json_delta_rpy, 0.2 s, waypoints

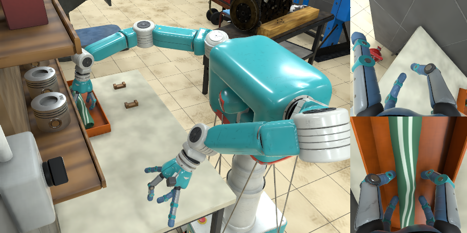R 615 -403 25, 17 0 -99, -74 66 -13, 71, tips 0 -43 123, 41 0 123, 0 41 124, -41 0 123. L 504 255 120, 64 1 -77, 77 0 64, 17, tips 0 15 123, 95 0 109, 0 -16 123, -96 0 109. Base. Camera 666 783 814, -30 -74 -60, -93 37 1

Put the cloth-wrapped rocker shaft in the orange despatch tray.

{"right": {"position": {"x": 0.0, "y": 0.0, "z": 20.0}, "rotation": {"roll": 0.3, "pitch": 0.1, "yaw": -0.1}, "grip": 0.59, "thumb": {"thumb_x": 0.0, "thumb_y": -0.3, "thumb_z": -0.1}, "index": {"index_x": 2.0, "index_y": 0.0, "index_z": 0.0}, "middle": {"middle_x": 0.0, "middle_y": 2.0, "middle_z": 0.0}, "ring": {"ring_x": -2.6, "ring_y": 0.0, "ring_z": -0.1}}, "left": {"position": {"x": -0.2, "y": -0.3, "z": 0.1}, "thumb": {"thumb_x": 0.0, "thumb_y": -0.1, "thumb_z": 0.0}, "index": {"index_x": 1.5, "index_y": 0.0, "index_z": -1.5}, "middle": {"middle_x": 0.0, "middle_y": 0.3, "middle_z": -0.1}, "ring": {"ring_x": 0.1, "ring_y": 0.0, "ring_z": 0.0}}, "base": {"forward": -0.5, "left": 0.0, "turn_left": 0.0}}
